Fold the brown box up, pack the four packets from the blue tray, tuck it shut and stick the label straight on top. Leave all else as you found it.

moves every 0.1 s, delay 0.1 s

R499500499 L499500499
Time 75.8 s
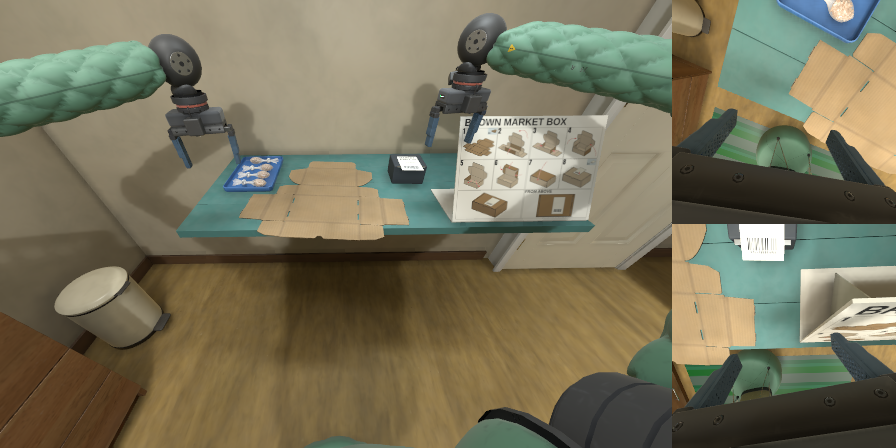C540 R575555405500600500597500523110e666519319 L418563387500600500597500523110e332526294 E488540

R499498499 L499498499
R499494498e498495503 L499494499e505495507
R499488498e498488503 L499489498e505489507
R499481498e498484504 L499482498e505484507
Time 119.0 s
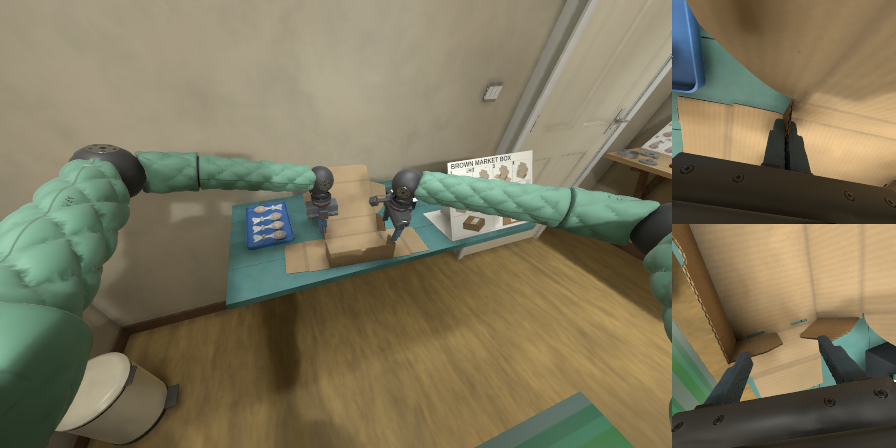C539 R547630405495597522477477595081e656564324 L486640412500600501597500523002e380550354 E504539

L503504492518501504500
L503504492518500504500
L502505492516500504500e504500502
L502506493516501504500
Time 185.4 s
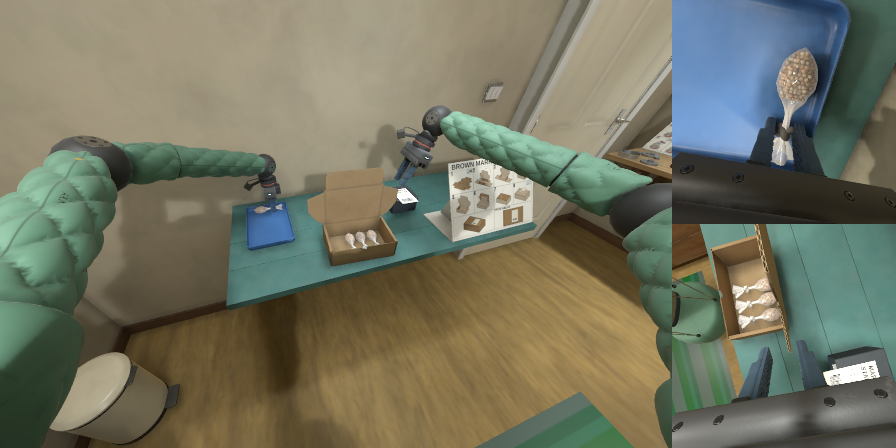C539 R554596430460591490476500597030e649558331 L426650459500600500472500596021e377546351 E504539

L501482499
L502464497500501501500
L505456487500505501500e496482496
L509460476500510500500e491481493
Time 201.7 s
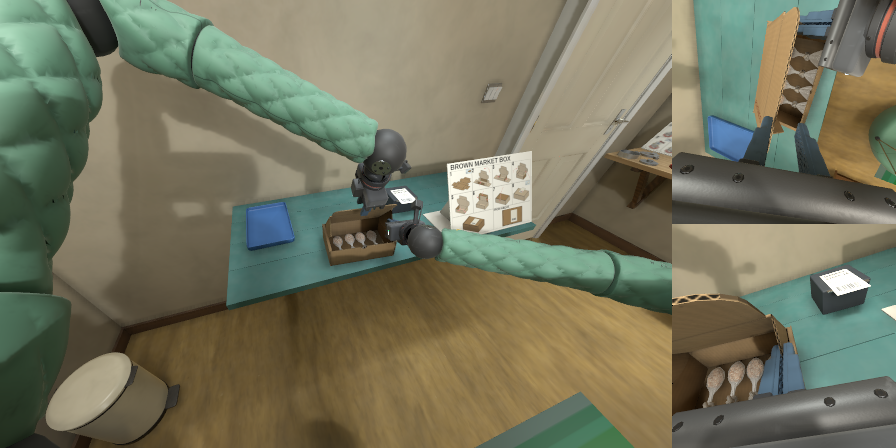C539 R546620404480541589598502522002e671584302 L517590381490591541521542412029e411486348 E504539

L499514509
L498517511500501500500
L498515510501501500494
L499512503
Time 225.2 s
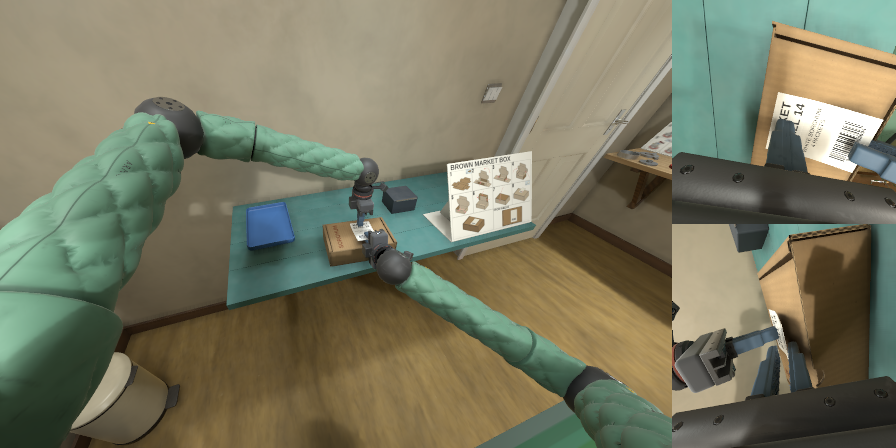C539 R526629396480534592507594467013e642646285 L521633414500600500522500402000e415532365 E504539

hold
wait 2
R501500498
hold
R501500498
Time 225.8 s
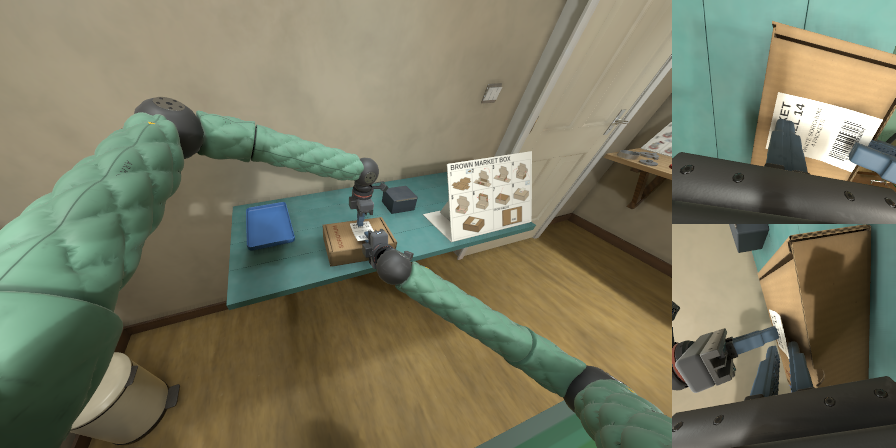C539 R526629395480534592507594467013e643646285 L521633414500600500522500402000e415532365 E504539

R501500497
R502499495
R502498494
hold
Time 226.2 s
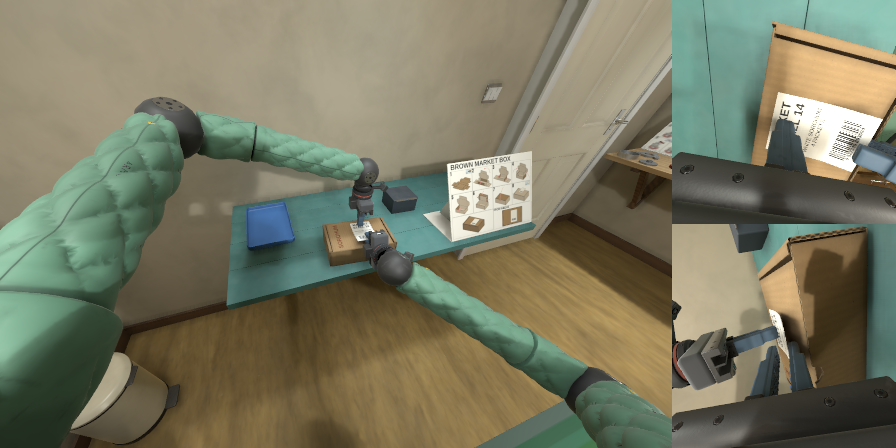C539 R526629394480534592508594467013e643646284 L521633414500600500522500402000e415532365 E504539

hold
hold
R504495489500500500503e505496500
R510488480500500500518e512492496
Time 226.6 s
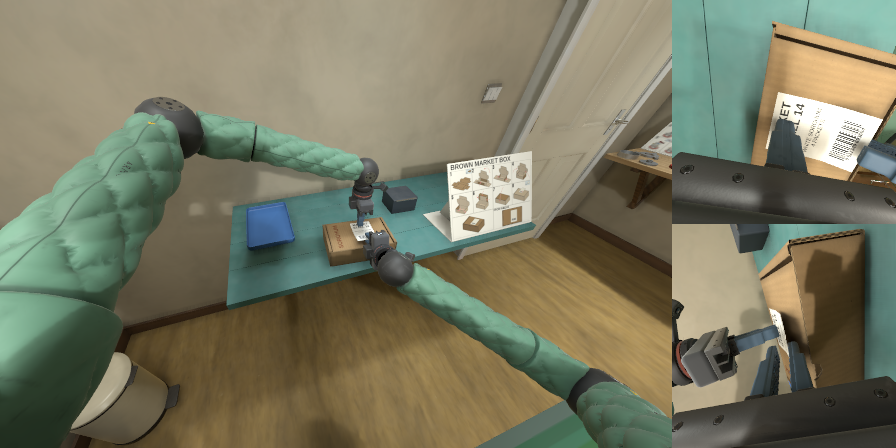C539 R526628394480534592507594467013e643646284 L521633414500600500522500402000e415532365 E504539

R522481482e520486493 L502506498
R532476489500500500531e527479492
R537474493e530473491
R538473494500500500517e531471490
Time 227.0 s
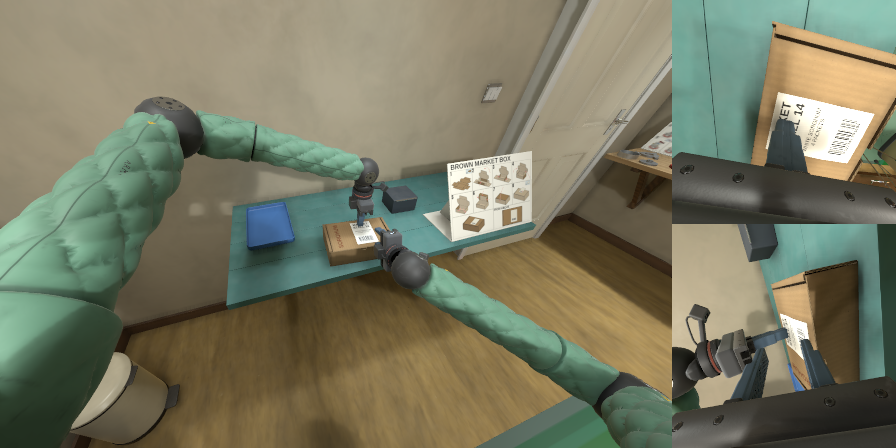C539 R537619387480534592508594467049e657636279 L521633414500600501522501402000e415531365 E504539

R538474495e531469489
R537475495500500500513e529469488
R534477495e525471488
R528481496e520476490
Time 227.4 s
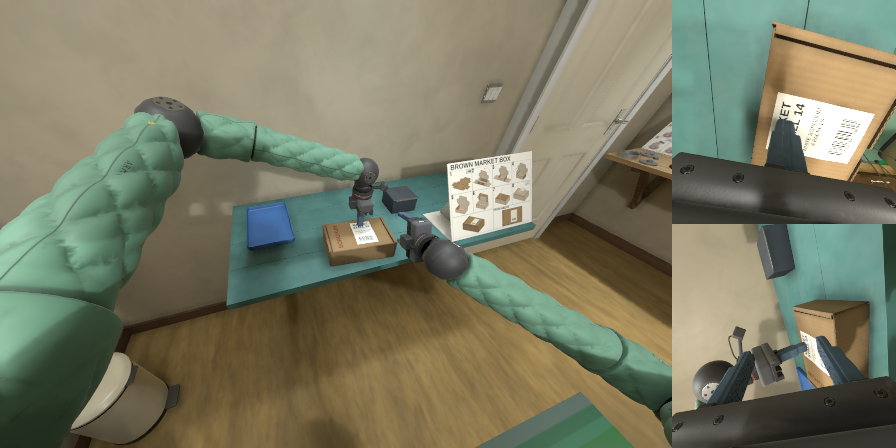C539 R553607385480534592508594467080e671621272 L521633415500600501522501402000e415532365 E504539

R517489498e510487495
Re501498501
hold
R500501499
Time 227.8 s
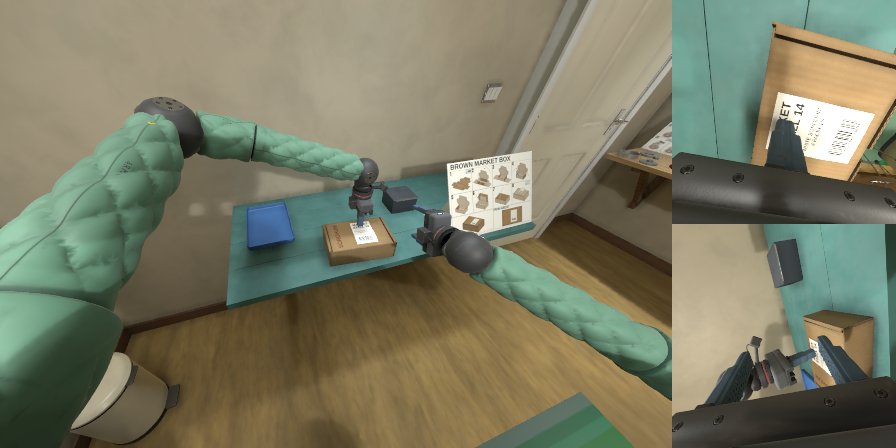C539 R559603384480534592508594467080e674617270 L521633415500600501522501402000e415532366 E504539

hold
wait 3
R501502499
hold
hold
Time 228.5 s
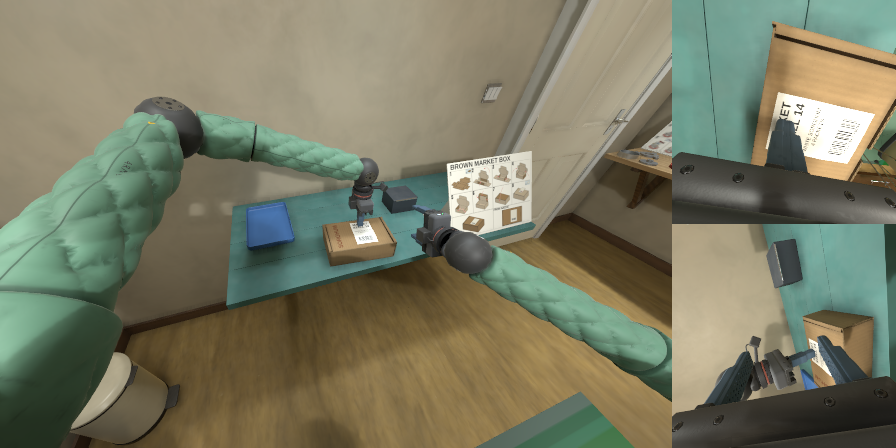C539 R559603384480534592508594467080e674617270 L521633415500600501522501402000e415532365 E504539

R501500499
L502501494
L504491486
L505490479
L506499475e500499500
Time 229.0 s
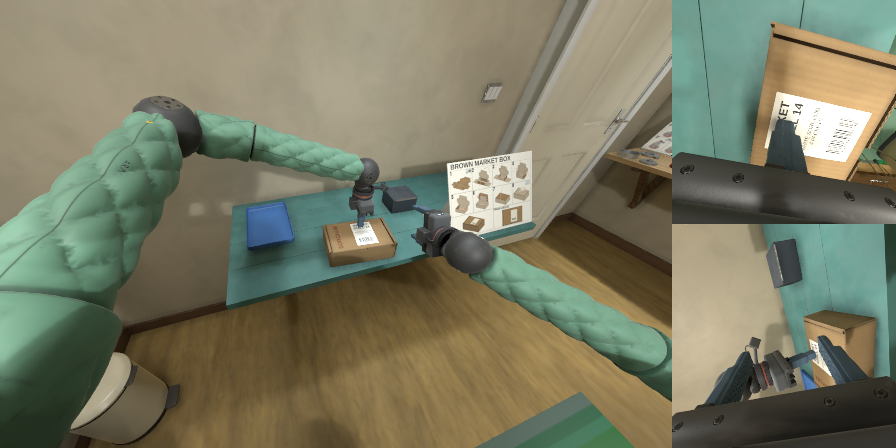C539 R559603384480534592508594467080e674617269 L522631412500600500522500402000e414530365 E504539

L505509478e502503501
L503512489
L501510497
hold
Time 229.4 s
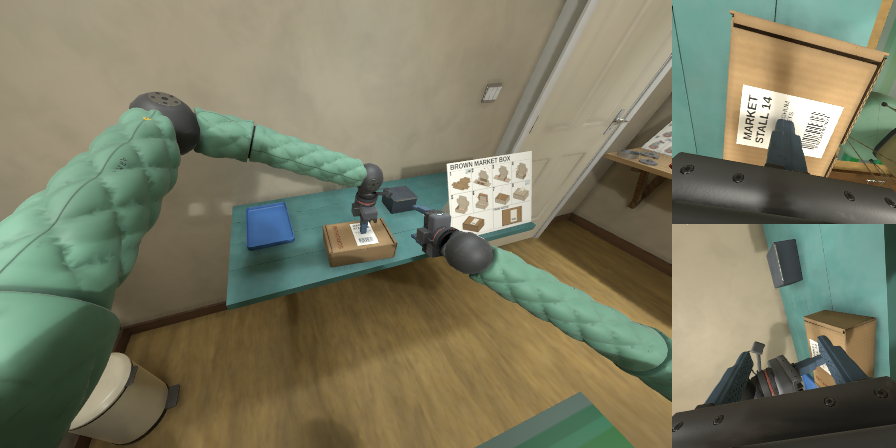C539 R559603384480534592508594467080e674617270 L523633404500600501522501402000e414530365 E504539

hold
hold
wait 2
L501501495
L503491488
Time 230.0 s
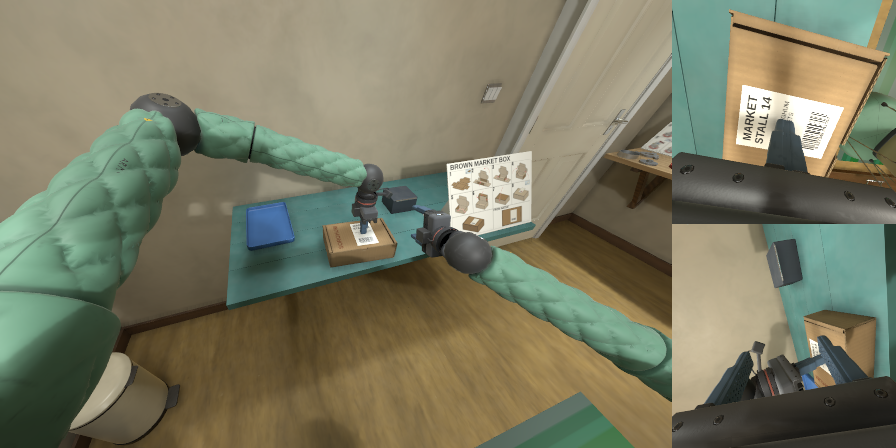C539 R559603384480534592508594467080e674618270 L523633404500600501522501402000e414530365 E504539

L505489481
L506498477e501499500
L504510480e505505502
L503513490e505510503
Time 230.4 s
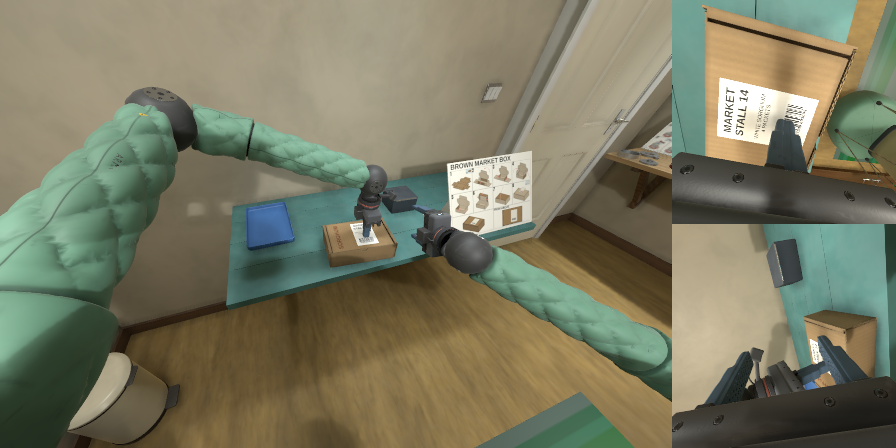C539 R559603384480534592508594467080e674617270 L525632395500600501522501402000e414528365 E504539

L501510497e501510502
Le501507501
R501501499 L500506499
hold
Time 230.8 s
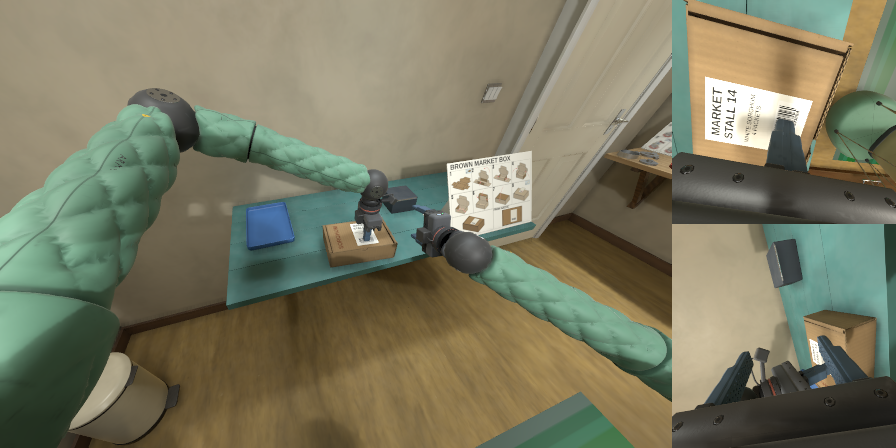C539 R559603384480534592508594467080e674617270 L525633395500600501522501402000e414528365 E504539

hold
hold
L500490499
L499474499499500500510
L494461497500500500509e488482494
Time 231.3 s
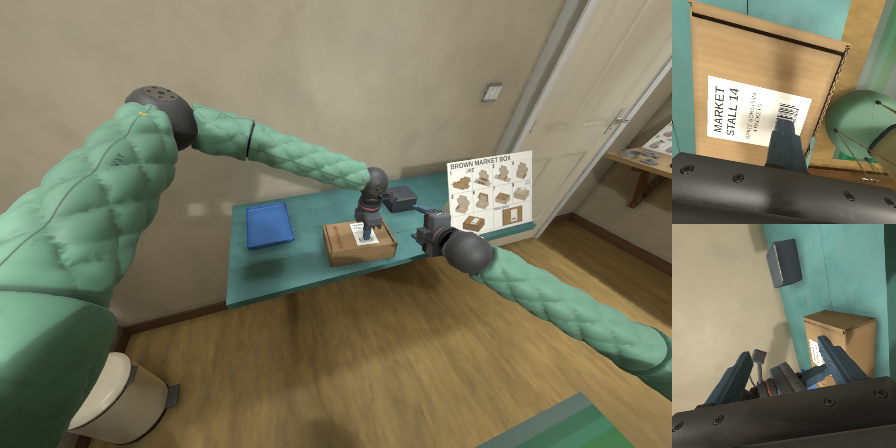C539 R559603384480534592508594467080e674617270 L525628395500600500522500402000e413525364 E504539

L485457494500500500527e481478491
L474462491e470482488
L464470489500500500538e462488486
L459475488e459490484
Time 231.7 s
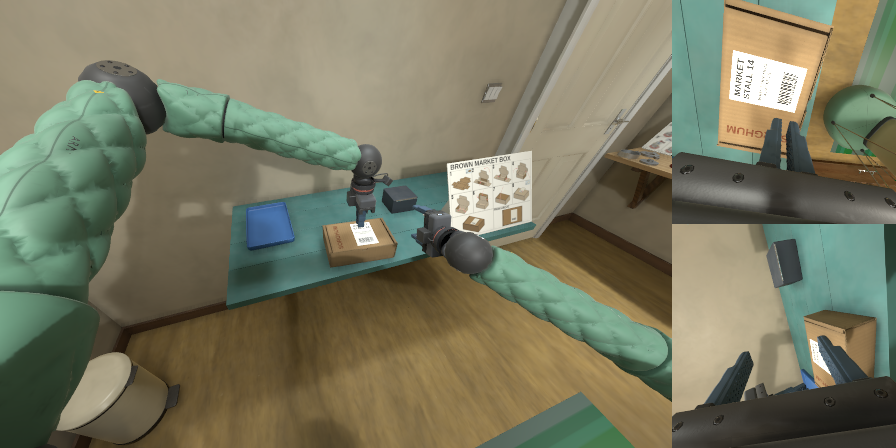C539 R559603384480534592508594467080e674617270 L516613392500600500522500402008e404517360 E504539

L458476488500500501540e459491482
L458476488500500501540e458492480
L460476487499500500540e460493479
L464478488499500500540e464495480
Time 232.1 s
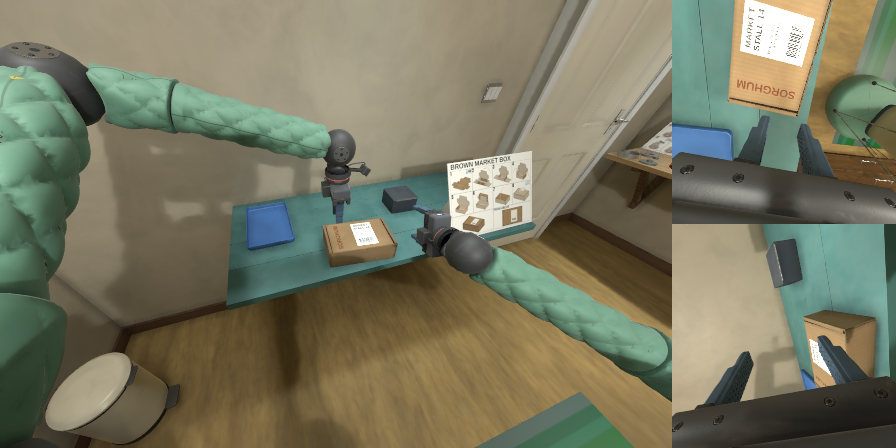C539 R559603384480534592508594467080e674617269 L498602387500600501522501402046e386512350 E504539

L470483490500500501532e472498483
L484491495
L496497498
L501500499
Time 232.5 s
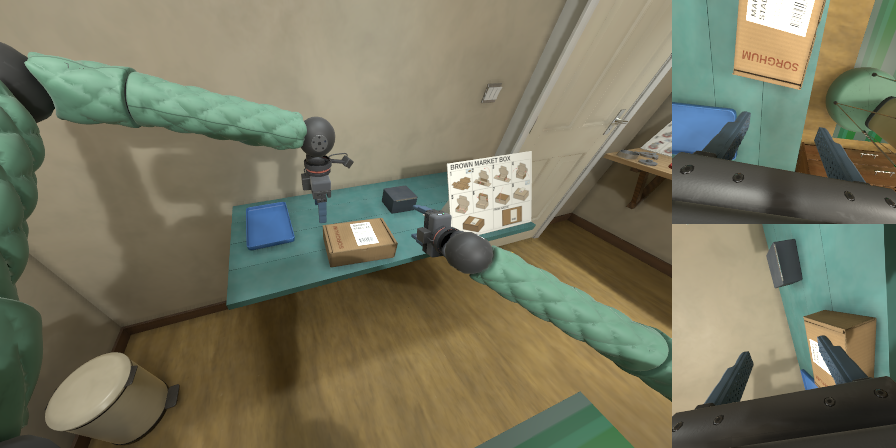C539 R559603384480534592508594467080e674617270 L487596384500600501522501402080e374508342 E504539

hold
hold
hold
hold
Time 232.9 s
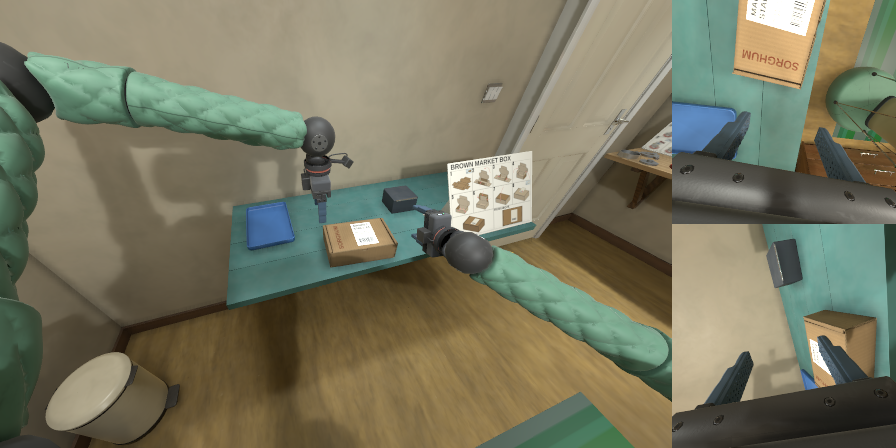C539 R559603384480534592508594467080e674617270 L487596384500600500522500402080e373508342 E504539

hold
hold
hold
hold
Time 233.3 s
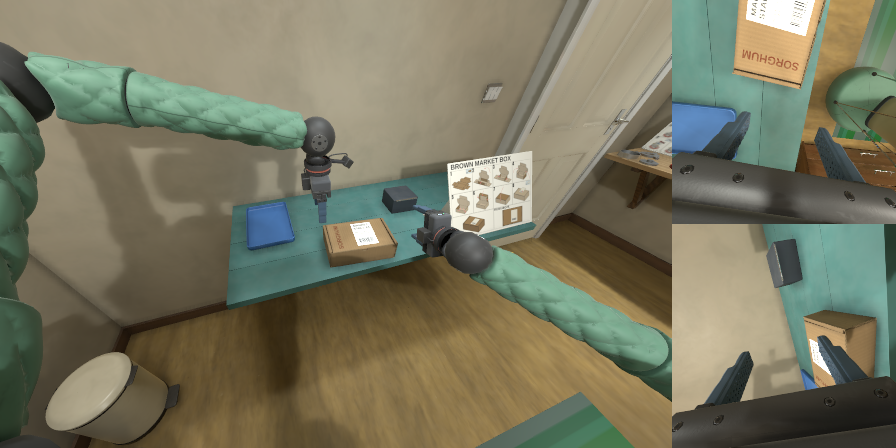C539 R559603384480534592508594467080e674617270 L487596384500600500522500402080e373508342 E504539

hold
hold
hold
hold
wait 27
done
